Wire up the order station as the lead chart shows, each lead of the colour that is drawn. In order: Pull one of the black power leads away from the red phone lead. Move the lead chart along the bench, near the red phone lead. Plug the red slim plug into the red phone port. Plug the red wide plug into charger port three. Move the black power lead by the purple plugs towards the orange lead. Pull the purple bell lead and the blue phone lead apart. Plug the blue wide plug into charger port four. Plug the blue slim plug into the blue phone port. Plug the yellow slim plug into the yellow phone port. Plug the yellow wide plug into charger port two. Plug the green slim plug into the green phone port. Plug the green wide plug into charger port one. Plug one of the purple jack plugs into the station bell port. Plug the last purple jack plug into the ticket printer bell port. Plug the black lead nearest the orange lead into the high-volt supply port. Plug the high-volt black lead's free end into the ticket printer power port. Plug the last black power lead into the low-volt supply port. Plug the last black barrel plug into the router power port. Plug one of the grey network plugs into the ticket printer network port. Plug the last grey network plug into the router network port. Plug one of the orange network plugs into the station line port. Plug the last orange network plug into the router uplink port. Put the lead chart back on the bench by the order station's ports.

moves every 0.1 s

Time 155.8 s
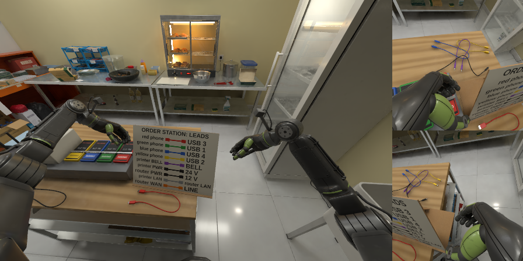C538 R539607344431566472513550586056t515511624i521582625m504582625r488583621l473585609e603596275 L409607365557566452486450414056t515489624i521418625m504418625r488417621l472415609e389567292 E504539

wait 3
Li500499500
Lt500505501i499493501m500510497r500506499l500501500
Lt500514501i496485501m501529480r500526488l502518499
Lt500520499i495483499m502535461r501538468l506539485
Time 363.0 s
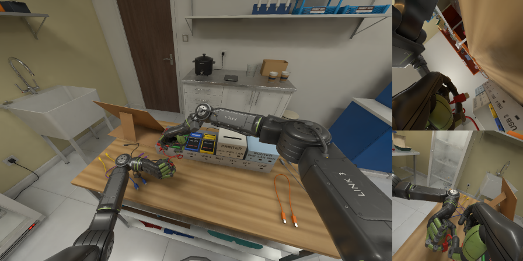C538 R472604345481594472403486521015t517526606i517568608m506543574r490540566l479539559e563554309 L473624345585502552448500585004t518467606i519441608m507455563r490458556l478458551e424623268 E504539

R504484502
R505479503 L501498499
R505477504
R504476503
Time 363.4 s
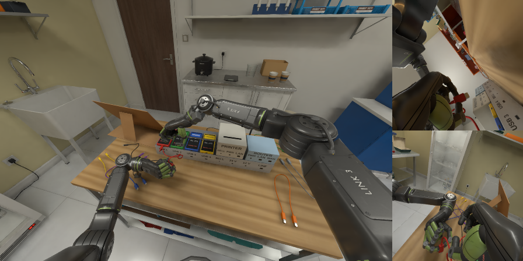C538 R473595347480594472403486521014t517526606i517568608m506543574r490540566l478539559e563550309 L473624345585502552448500585004t518467606i519441608m507455563r490458556l478458551e424623268 E504539

R504477503
R504480503
R503485502
R502491500
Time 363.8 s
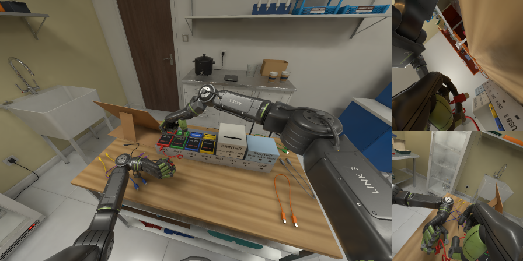C538 R474588349481594472403486521014t517526606i517568608m506543574r490540566l478539559e562546309 L473624345585502552448500585004t518467606i519441608m507455563r490458556l478458551e424623268 E504539

hold
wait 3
R501499499
R501500500
hold
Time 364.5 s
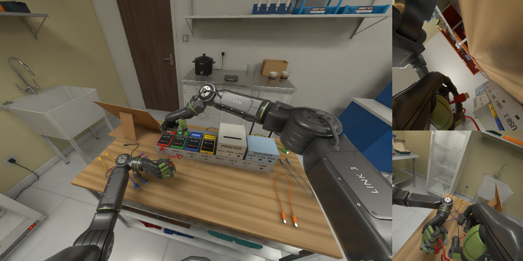C538 R474588349481594472403486521014t517526606i517568608m506543574r490540566l478539559e562546309 L473624345585502552448500585004t518467606i519441608m507455563r490458556l478458551e424623268 E504539

hold
hold
R506497496504495499500t500501499i500498499 Lt501488494i502513492m500500501r500499501l500500501
R512495493508490498500t501507498i502492497m500500498r500500498l501500499 Lt502482489i504519487
R517492490512486497500t500502499i500497499m500501500r499500500l501500500 L501496499497500504500t503480488i505521486r500499500
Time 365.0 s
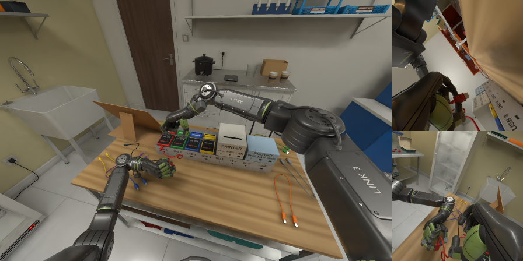C538 R477587348484596476402487513011t517528605i518565607m506543573r490540565l479539559e564545308 L473624345585502552448500585003t517466606i518441608m507455563r490457557l478458551e425623268 E504539

R522491487515482497500t501508497i501492497m500500498r500500498l500500499 L502492499493499509500
R525491485516479496500t500499501i500499501m500500501r500500501l500500501 L503488499489497515500t502480488m500500499l500500499
R527492485517478496500t501505499i501494498m500500499r500501498l500500499 L504486498485497519500
R530493485518479500500t500496502i499504502m500500502r500500501l500500501 L504485499483497521500
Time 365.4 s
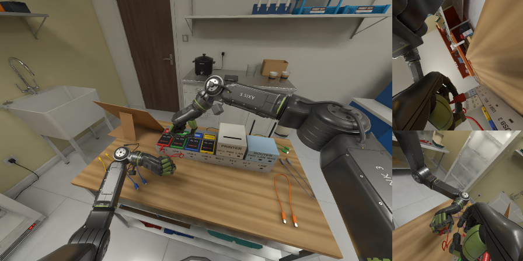C538 R487584344493600497402493481004t518533605i518560606m506543573r490540565l479539559e571541307 L473621345581527552445503584003t518466606i518442608m507455563r490457556l478458551e421621270 E504539

R533496485516480505500r500500501 L504484500483496521500
R532502488508488514500 L505484501483496521500
R527508493499496522500 L505484501482496522500e490477529
R520513497492503525500 L506484501481495521500e490474530
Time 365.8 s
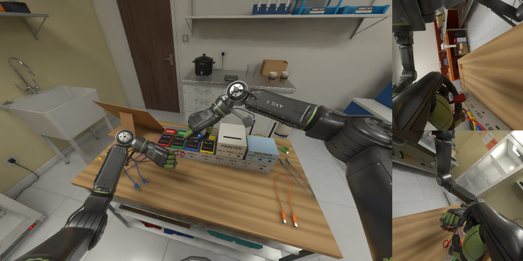C538 R499585340474596508410478462009t518529606i518564607m506543574r490540566l478539559e589549301 L474616345563564544439506579003t517466606i518442608m507455563r490457556l478458551e416613280 E504539

R513514500488507525500 L505485501481493520500e491471529
R509514501486509524500 L504486500480490518500e495472527
R507514501485510522500 L504487500481487516500e496473523
R507515500484510521500 L505488500481483513500e499479518
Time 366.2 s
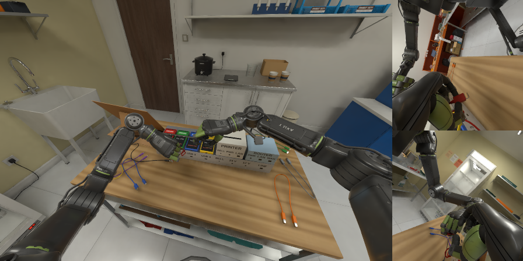C538 R502591339442581495421442481009t518529606i518564607m506543574r490540566l478539560e598568294 L476611345537589528426510567003t517466606i518442608m507455563r490457556l478458551e413601291 E504539

R507515500483511521500 L505489501483480509500
R507516500482511521500 L505491500485477505500
R507515500482511520500 L504493500488475502500
R506515500482511518500 L503495500490474499500
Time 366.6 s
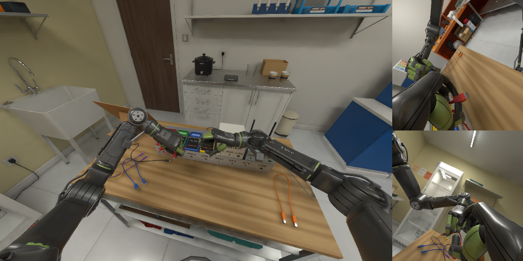C538 R504597339419557488442419511009t518529606i518564607m506543574r490540566l478539560e600585286 L477608345521597515408515536003t517466606i518442608m507455563r490457556l478458551e413599293 E504539

R505515499481511517500 L502496500493473497500
R505515499480511517500 L501497499494472497500
R505515499479512517500 L501497499494472497500
R505515498479512516500 L502498499495472496500
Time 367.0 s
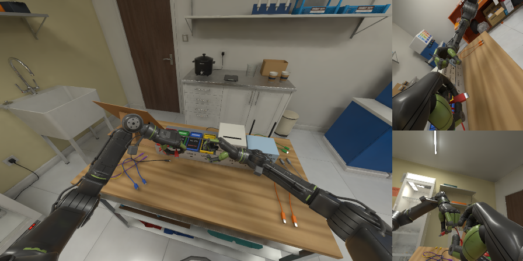C538 R506602340405531490468416544009t518529606i518564607m506543574r490540566l478539560e600599275 L478607346520597513402521494003t517466606i518442608m507455563r490457556l478458551e410603287 E504539

R505515498479511515500 L502498499495473496500
R505515498479511515500 L502498499495473496500
R504514498478511515500 L502498499494472496500
R504514498477511514500 L501498499494472496500e506511491
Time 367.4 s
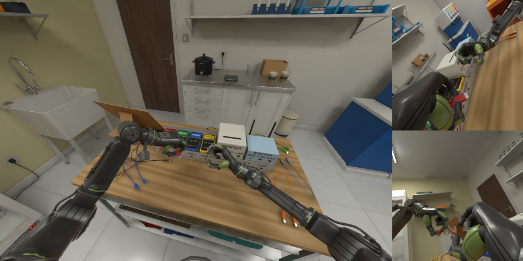C538 R508608340400508501495432573009t518529606i518564607m506543574r490540566l478539560e598610264 L478606346520597513415524453003t517466606i518442608m507455563r490457556l478458551e409608282 E504539

R504514498477511513500 L501498499495472497500
R504514497477510512500 L502499499495472497500
R504513497476510512500 L502499499494472496500
R504513497476510512500 L501499499494472496500
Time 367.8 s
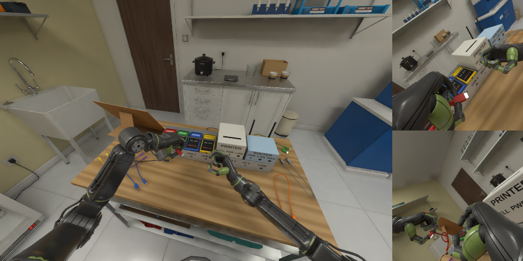C538 R509614340402492517518463591009t518529606i518564607m506543574r490540566l478539560e594618251 L479606346521597513443523421003t517466606i518442608m507455563r490457556l478458551e413613279 E504539

R504513497476510511500 L501500499495472497500
R503513497475510511500 L501500499495472497500
R503513497475509511500 L501500498494473497500
R503512497475508510500 L501500498494473497500
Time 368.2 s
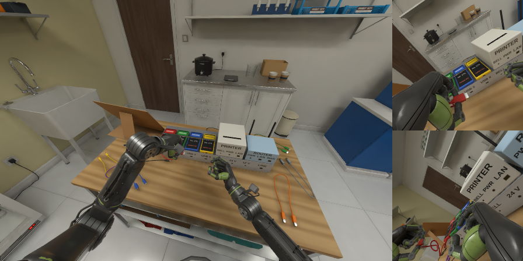C538 R511619340407486535535503594009t518529606i518564607m506543574r490540566l478539560e584626235 L479607346521597513482517403003t517466606i518442608m507455563r490457556l478458551e422616280 E504539

R503512498475508509500 L501501499495472497500
R503512498474508509500 L501502499495472497500
R503512497473508509500e450508480 L501503499494472496500e520497510
R503512497474507508500e465504491 L502503499494473496500e511491514
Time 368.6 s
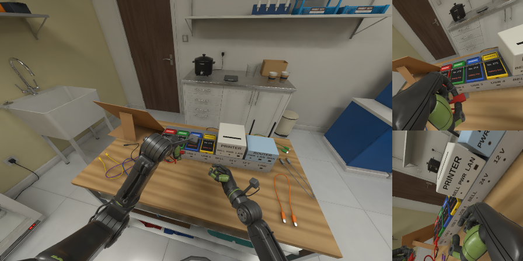C538 R513625340414491550542543580009t518529606i518564607m506543574r490540566l478539560e564632224 L480608346521597513524508403003t517466606i518442608m507455563r490457556l478458551e432617283 E504539

R503511498475507507500e482502501 L503502500495474497500e500483521
R502508499481505505500e495501506 L506501500497482498500e468458537
R501505499487503504500e501501507 L500503499498487499500e453445539
R500503499490502503500e504500508 L494504499497488499500e468456526
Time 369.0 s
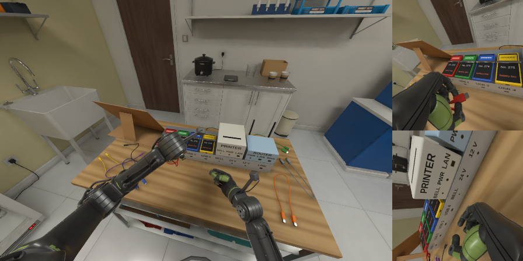C538 R514629340419500559543567560009t518529606i518564607m506543574r490540566l478539560e559632225 L481609346520597515552502415003t517466606i518442608m507455563r490457556l478458551e421602295 E504539

R500502498491502502500e505500508 L497503498497490498500e486469517
R501502498491502502500e506500509 L501501498497491498500e492473515
R502503499489502503500e509500513 L502504499498488498500e496473514
R502506500482503505500e516498522 L503510500498481496500e501469517
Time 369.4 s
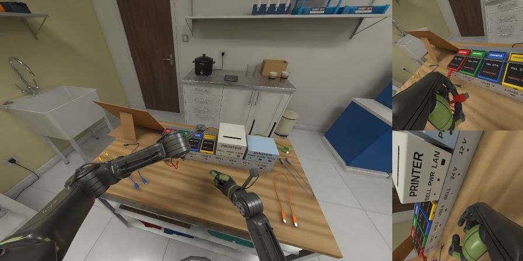C538 R515631340421506561543577547009t518529606i518564607m506543574r490540566l478539560e562632229 L481611346520597515565498424003t517466606i518442608m507455563r490457556l478458551e417589302 E504539

R502509500476504507500e523495532 L504517501499475495500e508473516
R504511500473504507500e524493536 L506527502502473495500e516490510
R505511500473504506500e511494534 L509536503506474495500e521508503
R504509499475503506500e499496529 L510544504509476495500e524522497
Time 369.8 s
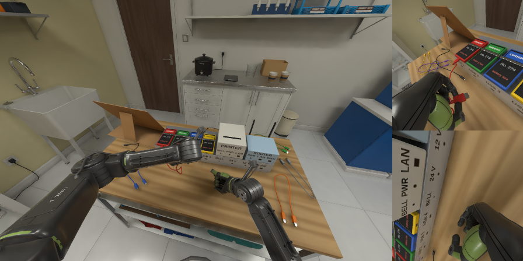C538 R517637340424523561537592511009t518529606i518564607m506543574r490540566l478539560e570630242 L483623348520595525589494454003t517466606i518442608m507455563r490457556l478458551e423585306 E504539

R502507499479502505500 L511548505511480496500e525528492
R501505499484502504500 L510545509510486497500e524524492
R500503500490501503500 L508536513507491498500
R500501500495500501500 L505524514
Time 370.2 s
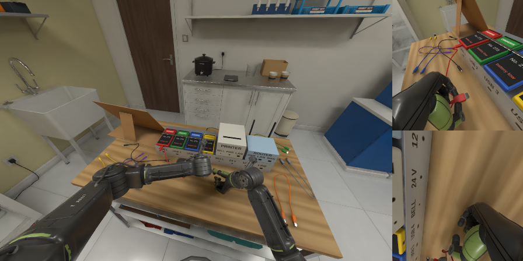C538 R518640340424533557531594486009t518529606i518564607m506543574r490540566l478539560e567629250 L487642353516589542597494475003t517466606i518442608m507455563r490457556l478458551e433594304 E504539

R500500499 L503514511501499500500
L501505506
hold
hold
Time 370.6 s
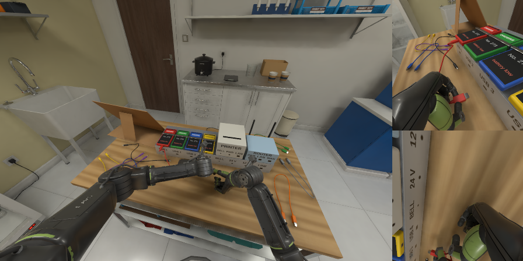C538 R518640340424534556531594485009t518529606i518564607m506543574r490540566l478539560e567629250 L488646356516589543597494476003t517466606i518442608m507455563r490457556l478458551e435596303 E504539

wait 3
R499499500 L499499500
hold
L499499499
hold
hold
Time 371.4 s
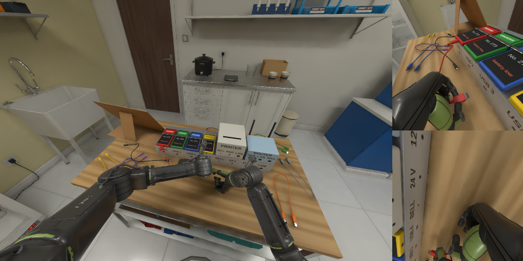C538 R517641340424534556531594485009t518529606i518564607m506543574r490540566l478539560e567629250 L488646356516589543597494476003t517466606i518442608m507455563r490457556l478458551e435596303 E504539

L500501507499500500500
L501502514498499500500
L502501515
L502500513
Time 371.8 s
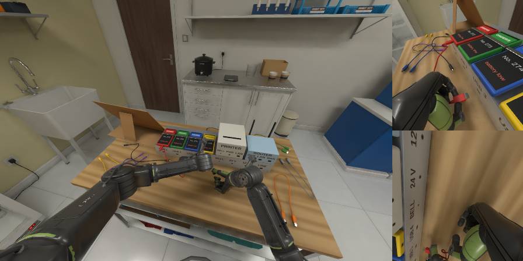C538 R517641340424534556531594485009t518529606i518564607m506543574r490540566l478539560e567629250 L489647362515590541597494477003t517466606i518442608m507455563r490457556l478458551e438595304 E504539

L502500511
L502499510
R499499499
L500499501
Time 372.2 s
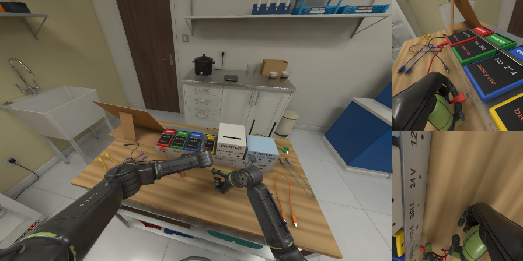C538 R517641340424534556531594485009t518529606i518564607m506543574r490540566l478539560e567629250 L489648365515590541597494477003t517466606i518442608m507455563r490457556l478458551e440594305 E504539

hold
hold
L500499500
L500499502
L500499503
